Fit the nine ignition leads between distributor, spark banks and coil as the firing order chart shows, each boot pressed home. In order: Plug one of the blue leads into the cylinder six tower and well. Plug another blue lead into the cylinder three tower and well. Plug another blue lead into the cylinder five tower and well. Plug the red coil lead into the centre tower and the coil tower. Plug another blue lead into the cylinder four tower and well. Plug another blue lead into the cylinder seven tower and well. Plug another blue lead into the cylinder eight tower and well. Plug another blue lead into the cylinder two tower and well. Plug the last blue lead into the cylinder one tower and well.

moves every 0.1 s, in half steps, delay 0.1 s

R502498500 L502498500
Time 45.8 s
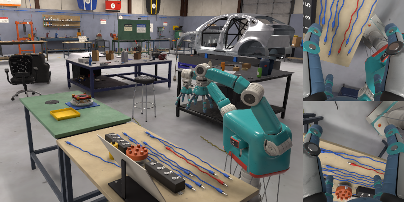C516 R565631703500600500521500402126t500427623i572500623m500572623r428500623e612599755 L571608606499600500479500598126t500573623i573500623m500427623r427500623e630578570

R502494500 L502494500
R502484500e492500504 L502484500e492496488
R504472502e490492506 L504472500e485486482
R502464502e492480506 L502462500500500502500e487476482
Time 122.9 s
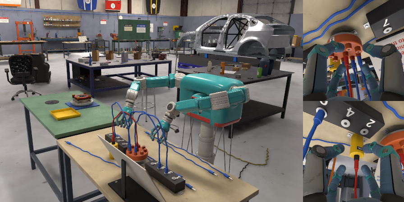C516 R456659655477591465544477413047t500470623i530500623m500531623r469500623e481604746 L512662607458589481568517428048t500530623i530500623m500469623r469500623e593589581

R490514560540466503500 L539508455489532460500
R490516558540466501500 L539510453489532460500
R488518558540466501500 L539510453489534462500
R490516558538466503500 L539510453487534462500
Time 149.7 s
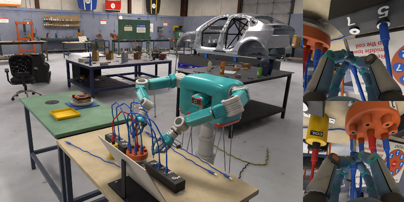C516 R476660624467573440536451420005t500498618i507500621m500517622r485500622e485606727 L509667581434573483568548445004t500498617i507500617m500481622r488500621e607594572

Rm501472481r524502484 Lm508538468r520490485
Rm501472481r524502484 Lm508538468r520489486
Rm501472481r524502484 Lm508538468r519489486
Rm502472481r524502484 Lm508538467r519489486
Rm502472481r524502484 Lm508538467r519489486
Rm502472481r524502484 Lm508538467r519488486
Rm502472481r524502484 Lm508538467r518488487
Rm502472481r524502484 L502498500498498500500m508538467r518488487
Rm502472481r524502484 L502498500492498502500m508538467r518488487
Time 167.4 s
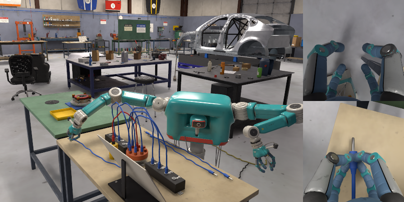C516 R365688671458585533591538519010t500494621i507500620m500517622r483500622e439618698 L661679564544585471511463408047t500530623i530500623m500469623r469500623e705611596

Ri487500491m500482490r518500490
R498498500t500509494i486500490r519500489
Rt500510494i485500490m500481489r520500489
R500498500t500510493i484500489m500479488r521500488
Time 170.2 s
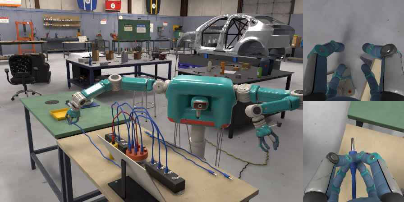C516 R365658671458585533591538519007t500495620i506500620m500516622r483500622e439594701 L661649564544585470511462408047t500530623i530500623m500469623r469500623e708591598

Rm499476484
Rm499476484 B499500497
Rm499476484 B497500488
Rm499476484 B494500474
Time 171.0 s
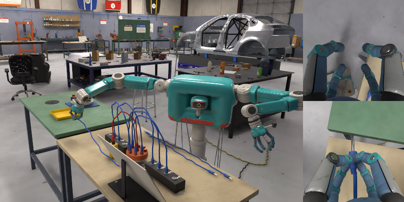C516 R367658696461585537592538510007t500495620i506500620m500516622r483500622e444594718 L652649561541585466502462407047t500530623i530500623m500469623r469500623e701591590

R502496504m499476484r526499483 B482496421
R500496504m499476484r526499483 B481495414
R500498502m499476484r526499483 L498498500 B481493407
Rm499476484r526499483 B481492402
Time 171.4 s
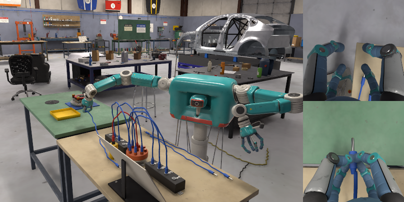C516 R377658740468585543592538494007t500495620i506500620m500515622r483500622e457594749 L634649558534585460486462408047t500530623i530500623m500469623r469500623e688592578

R500498502m499476484r526499483 B481491403
Rm499476484 B481489407
Rt500514490i478500483m499474483r528499481 B482487413
Rt500516487i475500478m499471479r531499477 B483485423
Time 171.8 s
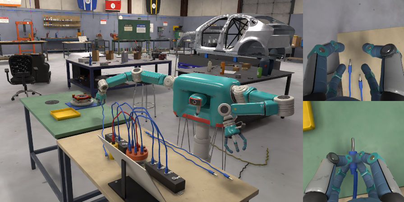C516 R398658789478585548589538475007t500495620i506500620m500515622r483500622e477594780 L611649557525585454468462413047t500530623i530500623m500469623r469500623e668592565

R498498498t500519485i472500475m499468476r534499474 B485484433
Rt500520484i471500473m499467474r535499472 L502498500 B488483446
R500496498t500517487i474500478m499470478r532499476 B492481461
R498498496t500512491i480500485m499476485r526499483
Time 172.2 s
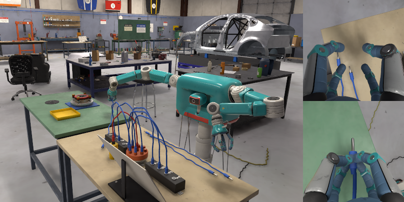C516 R417658818485585551584538462006t500496619i506500619m500515621r484500622e495594799 L595649558518585450455462419047t500530623i530500623m500469623r469500623e652592559

Rm499476485r526499483 L500498500500500498500
R500496498m499476485r526499483 L504498500
Rm499476484r526499482
Rm499476484r526499483
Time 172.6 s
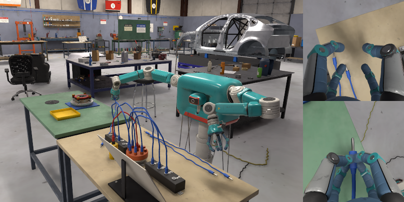C516 R421658824487585551583538459006t500496619i506500619m500515622r484500622e499594802 L591649559517585450452463420047t500530623i530500623m500469623r469500623e648592557

R500498498m499476484r526499483
Rm499476484r526499483
Rm499476484r526499482
Rm499476484r526499482
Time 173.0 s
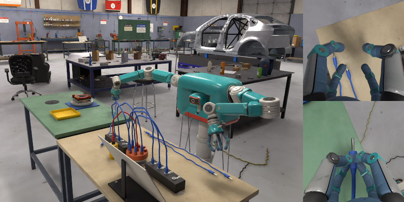C516 R422658825487585552583538459006t500496619i506500619m500515622r484500622e499594803 L591649559517585450452463421047t500530623i530500623m500469623r469500623e648592557

R500498502m499476484r526499482
R500498500m499476484r526499483 B500500500
Rm499476484r526499483
Rm499476484r526499483
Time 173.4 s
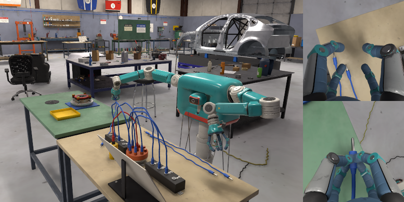C516 R422658825487585551583538459006t500496619i506500619m500515622r484500622e499594803 L591649559517585450452463421047t500530623i530500623m500469623r469500623e648592557

R496486488502498502500m499476484r526499482
R483470466506494504500m499476484r526499482 L504498498
R468448437510490506500m498476484r526499482 L506498496
R457430413514486508500m498476484r526499483 L506498496500498500500
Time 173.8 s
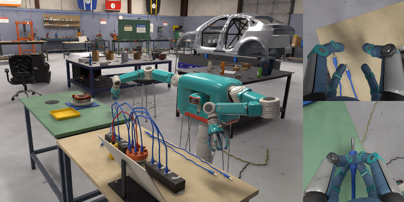C516 R420654820484583554583540463006t500496619i506500619m500515622r484500622e498594801 L591649559517585450452463421047t500530623i530500623m500469623r469500623e648591557

R449416399518484509500m498476484r526499483 L504498496
R445412394518482511500m498476484r526499483 L506498496500498500500
R445408394518482513500t500514490i478500483m498474483r528499481 L506498496500498500500
R451402395521482517500t500516488i475500479m499471479r531499477 L508496496
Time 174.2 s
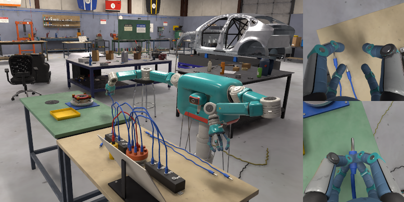C516 R409639801473575560584549476006t500496619i506500619m500515622r484500622e492595794 L592649558518585450453463420047t500530623i530500623m500469623r469500623e649591557

R459392401521484523500t500518485i472500475m499468475r533499473 L508496494500498500500
R467382409521484529500t500519484i471500473m499467473r535499472 L508498494
R478374421521486535500m499467473r534499472 L508498494500498500500
R488366432521486541500m499467473r534499472 L510498494500498500500
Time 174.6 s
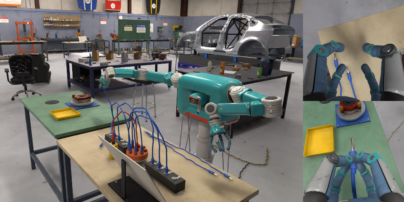C516 R399613777451557566574567498005t500496619i506500619m500515621r484500621e484592781 L593649556518585450454463420047t500530623i530500623m500469623r469500623e651590558

R498360448519486547500m499467474r534499472 L510496494500496500500
R509356462518488553500m499467474r534499472 L510496494
R517354469518490557500m499467474r534499472 L510496492
R523354475516490560500m499467474r534499472 L510498492500498500500
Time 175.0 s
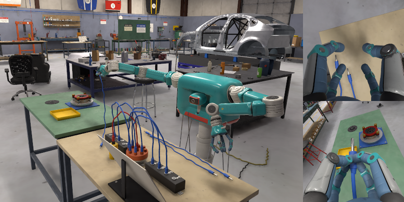C516 R398582766430525567545588515005t500496619i505500619m500515621r484500621e485586781 L595649555520585451456463419047t500530623i530500623m500469623r469500623e653590558

R525354479516488562500m499467474r534499472 L510498492500496500500
R527354481516488560500m499467474r534499472 L512498492
R535358473516484558500m499467474r534499472 L514498490500496502500
R545364459516476556500m499467474r534499472 L514498490
